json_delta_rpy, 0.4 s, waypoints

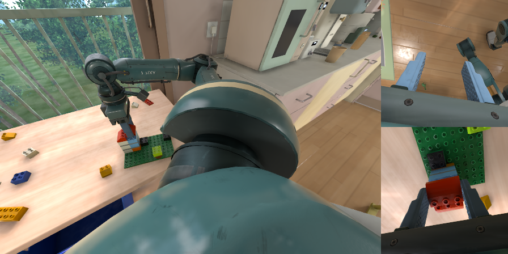R 368 -310 110, -1 0 -100, -59 80 1, 46. L 392 186 221, 0 0 -100, -66 -75 0, 54. Base. Head -71 45. Camera 56 -77 440, 23 -67 -71, -95 -32 0

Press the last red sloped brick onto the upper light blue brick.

{"right": {"position": {"x": 0.0, "y": 0.2, "z": -6.5}, "grip": 0.33}, "left": {"position": {"x": 0.1, "y": 0.0, "z": 0.0}}, "base": {"forward": 0.1, "left": 0.1, "turn_left": 0.0}}
